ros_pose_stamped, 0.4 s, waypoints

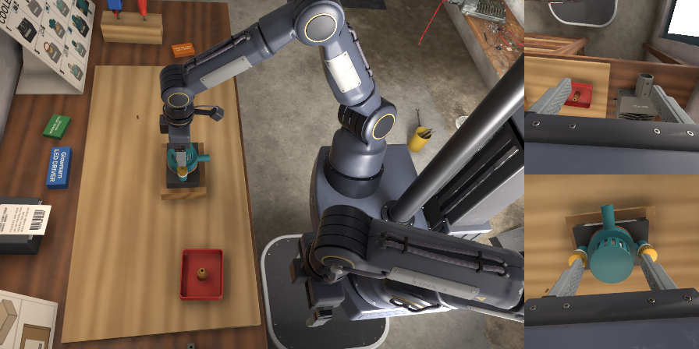R 515 -204 142, 0 -1 -100, 2 100 -1, 79. L 296 217 299, 0 0 -100, 0 100 0, 110. Base. Camera 491 411 1013, -17 -51 -84, -99 12 12
right_pose: {position: {x: 0.5146, y: -0.2042, z: 0.1422}, orientation: {x: -0.009, y: -1.000, z: 0.005, w: 0.000}}
right_gripper: {position: 0.0794}
left_pose: {position: {x: 0.2964, y: 0.2171, z: 0.2990}, orientation: {x: 0.000, y: -1.000, z: 0.000, w: 0.001}}
left_gripper: {position: 0.1100}
base: {forward: 0.0000, left: 0.0000, turn_left: 0.000}

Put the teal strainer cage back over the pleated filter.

right_pose: {position: {x: 0.4726, y: -0.2364, z: 0.1909}, orientation: {x: -0.005, y: -1.000, z: 0.005, w: -0.001}}
right_gripper: {position: 0.1064}
left_pose: {position: {x: 0.2964, y: 0.2174, z: 0.2989}, orientation: {x: 0.000, y: -1.000, z: -0.001, w: 0.001}}
